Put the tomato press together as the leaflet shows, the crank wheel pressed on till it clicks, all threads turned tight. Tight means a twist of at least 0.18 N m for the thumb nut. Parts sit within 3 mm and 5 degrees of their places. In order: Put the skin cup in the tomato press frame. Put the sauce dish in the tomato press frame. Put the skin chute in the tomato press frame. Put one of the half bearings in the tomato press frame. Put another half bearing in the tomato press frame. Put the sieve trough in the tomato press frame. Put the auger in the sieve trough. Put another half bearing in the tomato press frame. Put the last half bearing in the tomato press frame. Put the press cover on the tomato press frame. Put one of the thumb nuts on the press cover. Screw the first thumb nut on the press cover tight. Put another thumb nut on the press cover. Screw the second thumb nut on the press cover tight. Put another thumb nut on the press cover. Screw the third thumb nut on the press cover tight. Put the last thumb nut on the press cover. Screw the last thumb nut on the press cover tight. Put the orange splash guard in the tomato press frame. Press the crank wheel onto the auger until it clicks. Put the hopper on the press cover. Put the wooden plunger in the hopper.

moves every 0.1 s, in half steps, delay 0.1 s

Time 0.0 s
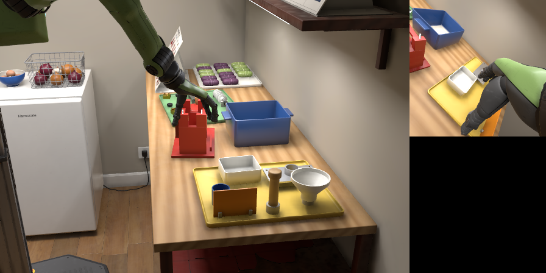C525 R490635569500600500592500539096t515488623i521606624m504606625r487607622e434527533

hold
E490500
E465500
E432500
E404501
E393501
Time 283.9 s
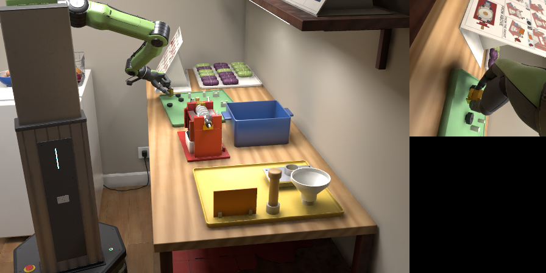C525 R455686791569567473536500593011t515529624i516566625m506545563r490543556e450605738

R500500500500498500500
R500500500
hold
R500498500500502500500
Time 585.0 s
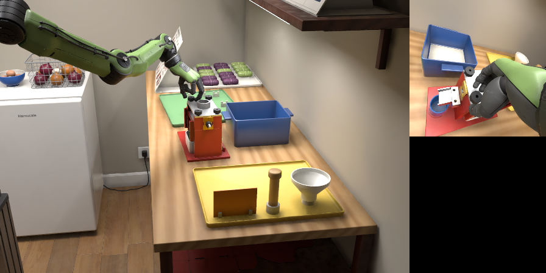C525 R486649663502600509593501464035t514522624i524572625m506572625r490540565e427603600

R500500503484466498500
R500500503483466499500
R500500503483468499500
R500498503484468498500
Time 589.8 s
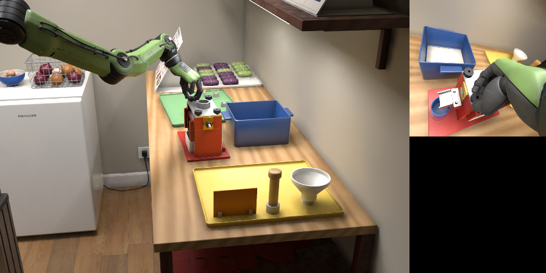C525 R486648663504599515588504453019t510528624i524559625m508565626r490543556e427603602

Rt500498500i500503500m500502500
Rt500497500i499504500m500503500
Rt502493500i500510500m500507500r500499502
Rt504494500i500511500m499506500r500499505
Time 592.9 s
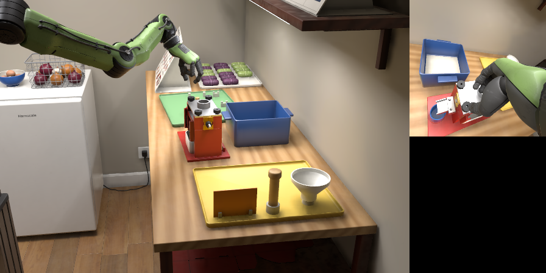C525 R486631663505599514588503452029t515525624i523569625m506569625r490540566e430598602

B500500473
R503500497 B500500458
R504500496500502500500 B500500446
B500500436
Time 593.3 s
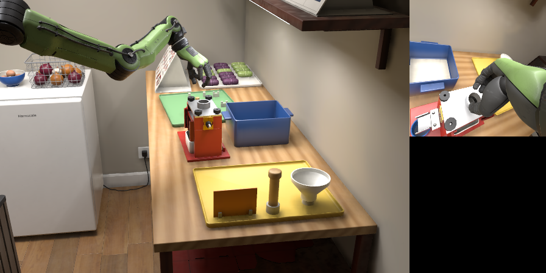C525 R502631640507599513580502441029t515525624i523569625m506569625r490540566e437598590

B500500429
R500498500 B500500425
B500500423
B500500424
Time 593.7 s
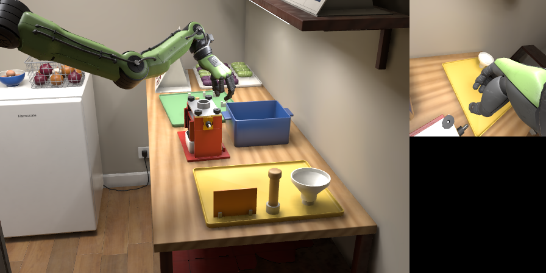C525 R518631605509599512567503426029t515525624i523569625m506569625r490540566e445597566

R498500499 B500500428
B500500435
B500500444
B500500456
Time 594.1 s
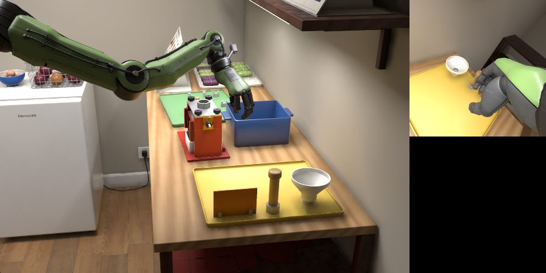C525 R528631563511599509550503414029t515525624i523569625m506569625r490540566e448597542

R499500504 B500500469
B500500483
R497500505
R497498505500498500500
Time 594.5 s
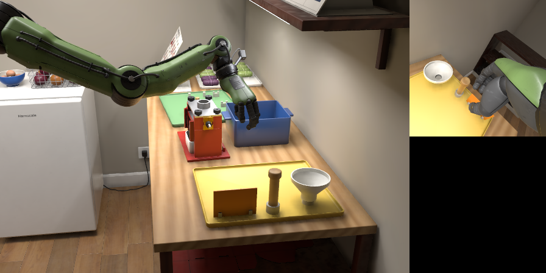C525 R528631555512599509547503412029t515525624i523569625m506569625r490540566e448597535

hold
R500500500500500500500
R500500498
hold
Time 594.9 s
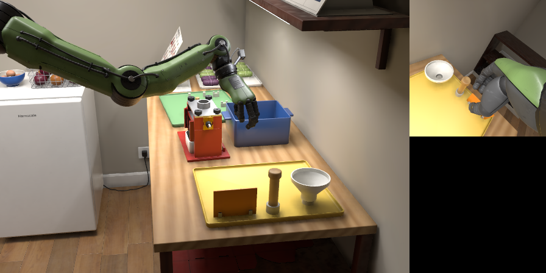C525 R528631555511599509547503412029t515525624i523569625m506569625r490540566e448598535

hold
hold
R500508500e500510500
R500524500e500524500
R500542500e500538500
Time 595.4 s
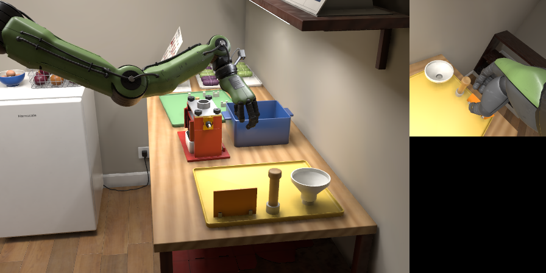C525 R528633555512599509547503412029t515525624i523569625m506569625r490540566e448600535

R500552502e498546500
R500552502e498548500
R498548500e500546500
R498540500e500542500
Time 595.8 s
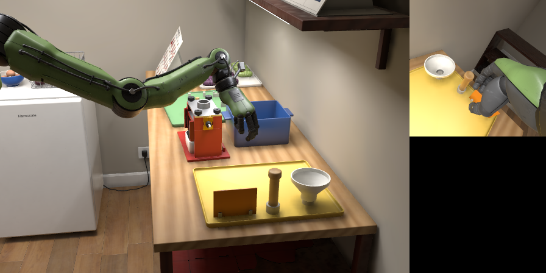C525 R528643556511599509547503412029t515525624i523569625m506569625r490540566e448609535

R500540500e500540500
R500532500e502538500
R500520500e502530499
hold
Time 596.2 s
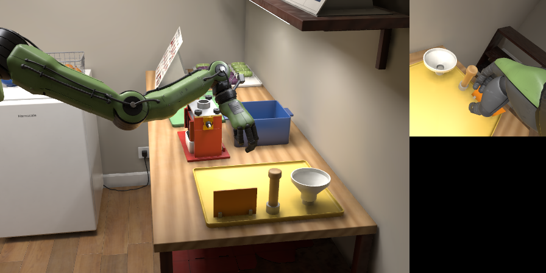C525 R528651556511599509547503412029t515525624i523569625m506569625r490540566e448617535

hold
hold
hold
R499504498500502502500
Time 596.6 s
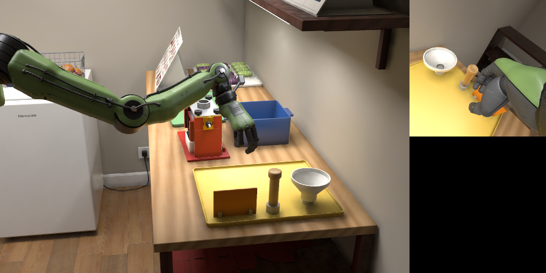C525 R528651555512599509547503412029t515525624i523569625m506569625r490540566e448617535

R497516479497510505500
R492530457495518511500
R488540440492524515500
R485540435492526515500
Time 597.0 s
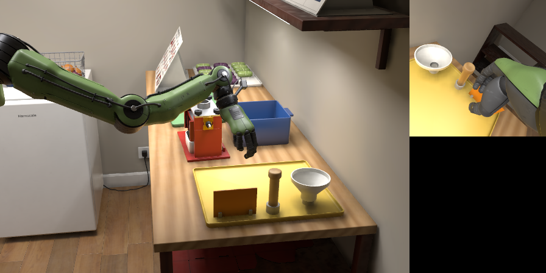C525 R527656548505600505537503407029t515525624i523569625m506569625r490540566e448617535

R481540434492528515500
R476536435490528514500
R476532439490524514500
R477526449493520513500
